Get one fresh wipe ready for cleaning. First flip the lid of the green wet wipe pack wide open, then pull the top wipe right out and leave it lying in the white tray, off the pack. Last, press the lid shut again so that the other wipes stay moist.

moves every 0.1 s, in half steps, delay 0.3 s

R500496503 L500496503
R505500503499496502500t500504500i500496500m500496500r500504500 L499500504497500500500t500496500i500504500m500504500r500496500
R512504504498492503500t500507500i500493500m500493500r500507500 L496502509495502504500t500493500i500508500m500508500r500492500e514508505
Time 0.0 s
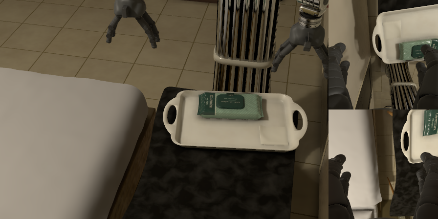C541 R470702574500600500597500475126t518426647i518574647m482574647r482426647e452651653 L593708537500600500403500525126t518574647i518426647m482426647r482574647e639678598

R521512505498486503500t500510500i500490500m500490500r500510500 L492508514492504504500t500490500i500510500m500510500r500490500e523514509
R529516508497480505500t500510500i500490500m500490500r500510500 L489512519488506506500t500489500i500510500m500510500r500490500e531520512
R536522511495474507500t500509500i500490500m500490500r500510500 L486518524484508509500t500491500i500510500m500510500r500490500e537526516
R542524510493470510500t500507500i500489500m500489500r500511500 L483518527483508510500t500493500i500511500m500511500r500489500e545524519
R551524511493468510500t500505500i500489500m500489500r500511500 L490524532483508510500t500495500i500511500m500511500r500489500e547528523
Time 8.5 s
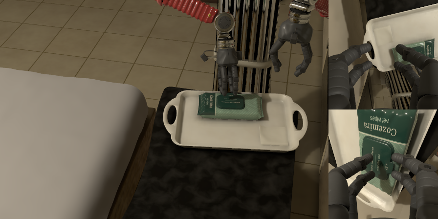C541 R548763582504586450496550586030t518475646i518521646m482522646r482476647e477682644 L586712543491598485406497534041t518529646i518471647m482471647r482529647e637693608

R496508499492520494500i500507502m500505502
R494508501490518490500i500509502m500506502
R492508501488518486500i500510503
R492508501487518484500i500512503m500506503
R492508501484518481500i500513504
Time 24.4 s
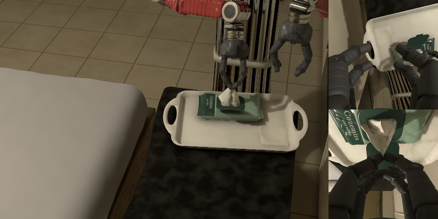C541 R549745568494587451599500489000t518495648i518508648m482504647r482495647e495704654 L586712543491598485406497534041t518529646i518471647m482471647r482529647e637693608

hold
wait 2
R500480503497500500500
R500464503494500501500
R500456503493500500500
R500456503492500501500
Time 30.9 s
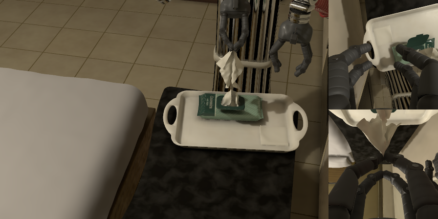C541 R547704563492573433599500489000t518495648i518508648m482504647r482495647e491694646 L586712543491598485406497534041t518529646i518471647m482471647r482529647e637693608

hold
hold
hold
hold
hold
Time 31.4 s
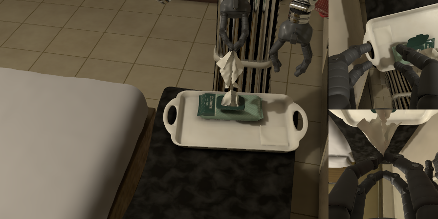C541 R547704563492573433599500489000t518495648i518508648m482504647r482495647e491694646 L586712543491598485406497534041t518529646i518471647m482471647r482529647e637693608

hold
hold
hold
R488498475503500500500
R476500447506500499500
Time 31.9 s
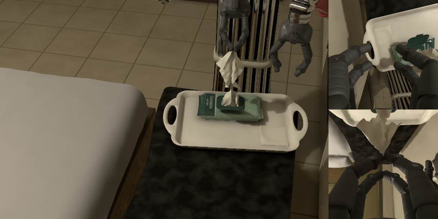C541 R547704563492573433599500489000t518495648i518508648m482504647r482495647e491694646 L586712543491598485406497534041t518529646i518471647m482471647r482529647e637693608

R470502435507500500500
R472504442507500500500
R477504450506500499500
R481508457506500499500
R483522461506500499500
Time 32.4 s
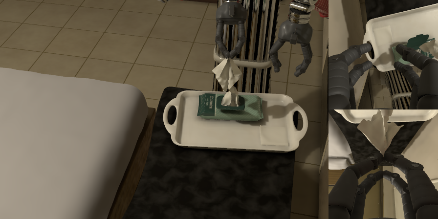C541 R542705551492577436599500489000t518495648i518508648m482504647r482495647e491689642 L586712543491598485406497534041t518529646i518471647m482471647r482529647e637693608

R485542465
R486568471504500498500
R490584476
R493594483503500500500
R492592490504500501500
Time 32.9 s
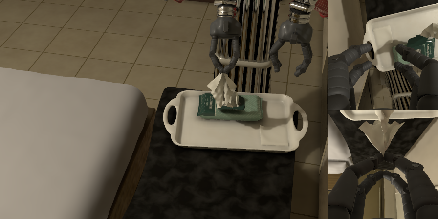C541 R537714541493580440599500489000t518495648i518508648m482504647r482495647e494688640 L586712543491598485406497534041t518529646i518471647m482471647r482529647e637693608

R487588498
R479586505503500500500
R470588508504500498500
R462592510506500499500
R458588512504500501500
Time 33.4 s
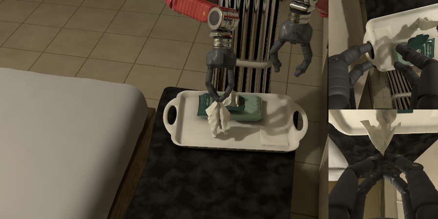C541 R534738538493582443599500489000t518495648i518508648m482504647r482495647e497694643 L586712543491598485406497534041t518529646i518471647m482471647r482529647e637693608

R455586512504500501500
R458576512503500500500
R462568513503500500500
R473546508
R481528506t501528482i500461473m500463474r500537474
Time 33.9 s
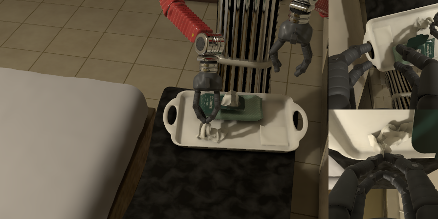C541 R523762541494584447599500489000t517495648i518507648m482504647r482495647e497698647 L586712543491598485406497534041t518529646i518471647m482471647r482529647e637693608

R492512504501500498500t501520487i500471481m500473482r500527482
Rt501503495i500491493m500494494r500507494
R502496501500500500500t501491499i500507499m500509499r500491499
Rt501489500i500510500m500511500r500489500
Rt501489500i500511501
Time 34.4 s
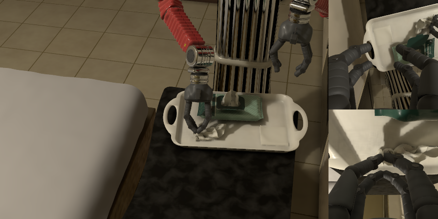C541 R519770542495585448599499489000t517494647i518507647m482505647r482495647e497699648 L586712543491598485406497534041t518529646i518471647m482471647r482529647e637693608

Rt501495500i500506501
Rt500499500r500498500
hold
Rt500501500i500499500
hold
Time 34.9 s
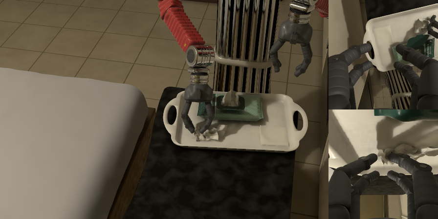C541 R519770542494585448599500489017t518484647i518516647m482516647r482484647e497699648 L586712543491598485406497534041t518529646i518471647m482471647r482529647e637693608

hold
R500470503
R499446504
R500436507
R501446513t500501500i500498500m500498500r500502500
R507448522t500505500i500495500m500495500r500505500
R512450535503500500500
R520454555504500501500t500501500i500499500m500498500r500501500
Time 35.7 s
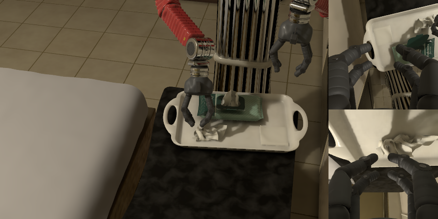C541 R519760543494585447599500489016t519484646i518516647m482516647r482484647e492698650 L586712543491598485406497534041t518529646i518471647m482471647r482529647e637693608

R523460565504500501500t500505498i500491497m500490497r500509497
R527468573t500501500i500499500m500499500r500501500e468510532
R531478575503500500500t500504499i500494498m500494498r500506498e475512532
R538488575t500499501i500503501m500503501r500497501
R547496572i500502501
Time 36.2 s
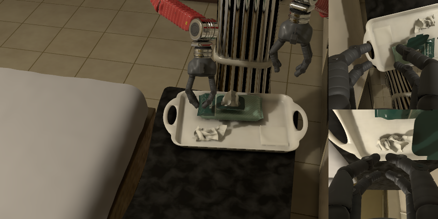C541 R523749555494586449599500489004t519489646i518509646m482508646r482491646e484700656 L586712543491598485406497534041t518529646i518471647m482471647r482529647e637693608

R560502571
R566504566
R564506555
R557508540
R547514523
